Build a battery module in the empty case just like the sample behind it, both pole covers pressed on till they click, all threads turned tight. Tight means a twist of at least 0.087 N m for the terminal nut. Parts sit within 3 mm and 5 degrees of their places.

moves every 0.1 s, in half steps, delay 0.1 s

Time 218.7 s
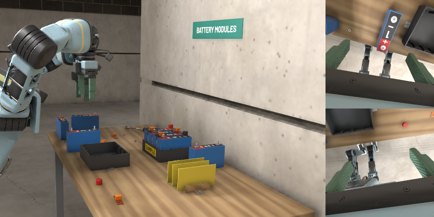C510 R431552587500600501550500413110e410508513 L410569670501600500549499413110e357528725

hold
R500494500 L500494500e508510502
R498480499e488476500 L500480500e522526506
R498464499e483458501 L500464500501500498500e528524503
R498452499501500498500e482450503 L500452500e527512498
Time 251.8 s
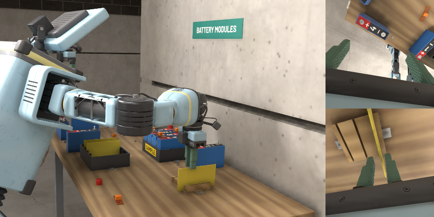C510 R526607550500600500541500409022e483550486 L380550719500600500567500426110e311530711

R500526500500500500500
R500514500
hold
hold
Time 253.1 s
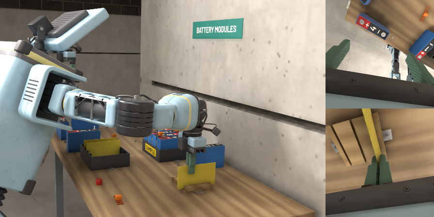C510 R526609550500600500542500409003e483550486 L380550719500600500567500426110e311530711

R488436509
R470460522
R448484539
R423496558
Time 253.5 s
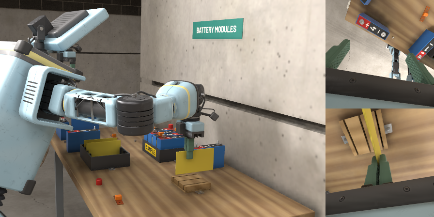C510 R523597552500600500541500409003e483549486 L380550719500600500567500426110e311530711

R405500571
R399500574
R398500576
R398500576e539510559
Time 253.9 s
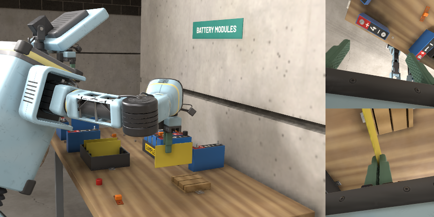C510 R504596566501600500541500409003e487551491 L380550719500600500567500426110e311530711

R398500576
R398498576
R398500576
R398500576
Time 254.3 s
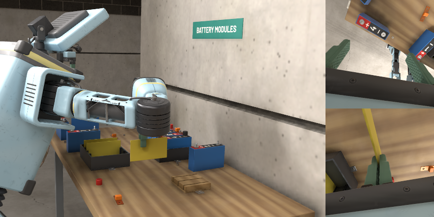C510 R481596582500600500542500409003e496554507 L380550719500600500567500426110e311530711

R399500574500500500500
R398500576e520508645
R402500574e507488642
R409498569e496476631
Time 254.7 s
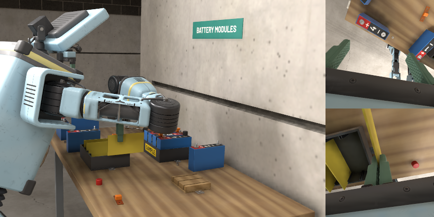C510 R458597598500600500542499409003e502558537 L380550719500600500567500426110e311530711

R427502554e488484605
R450506536
R474506519
R491502506
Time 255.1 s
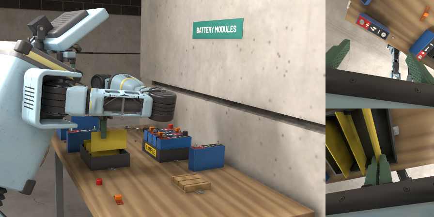C510 R442597610500600499542499409003e500555560 L380550719500600500567500426110e311530711

hold
R500500500
hold
R500502500
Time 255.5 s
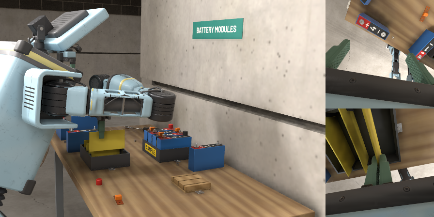C510 R440597610500600500542500409003e499555562 L380550719500600500567500426110e311530711

R501508498
R501510498503498499500
R500510500
R500506500500500500500
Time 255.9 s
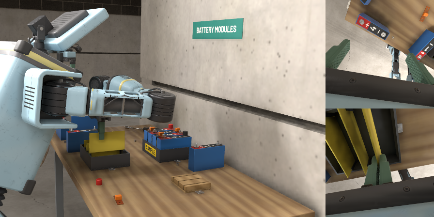C510 R440599610500600501542501409003e499556561 L380550719500600500567500426110e311530711

R501504498
R500502500
R499502502
R497502501
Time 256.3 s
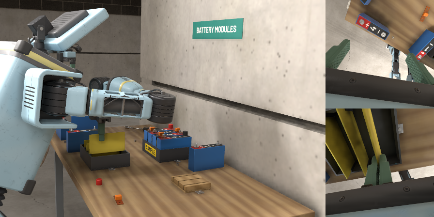C510 R440600610500600501542501409003e499557561 L380550719500600500567500426110e311530711

R498502499
R501502498
R502504501
hold
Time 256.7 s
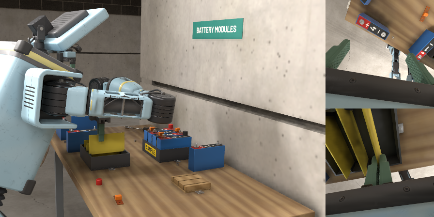C510 R440601610500600501542501409003e499557561 L380550719500600500567500426110e311530711

hold
R500500500
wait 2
R500510500
R500522500
